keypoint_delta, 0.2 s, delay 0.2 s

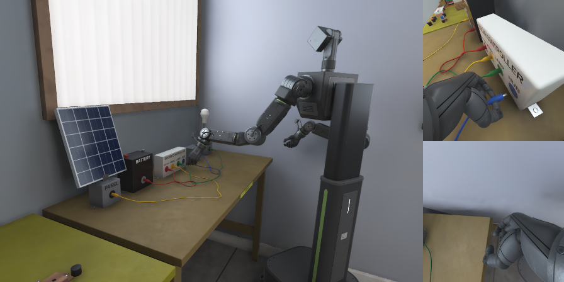R 493 351 1658, -90 43 -7, 27 68 68, 12, tips 14 22 90, 14 57 91, 5 37 62, -8 34 55, -18 32 50. L -114 444 1433, -28 88 39, 41 -26 88, 3, tips 15 -27 91, 15 -48 92, 5 -37 56, -9 -35 50, -18 -34 45. Base. Camera 477, 1 21 98, 100 -4 0

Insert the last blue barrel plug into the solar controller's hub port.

R500500500499497497501503503t500500500i500500500m500500500r500500500l500500500 L487498505497502496501500504t501497499i500503499m500500500r500500500l500499499
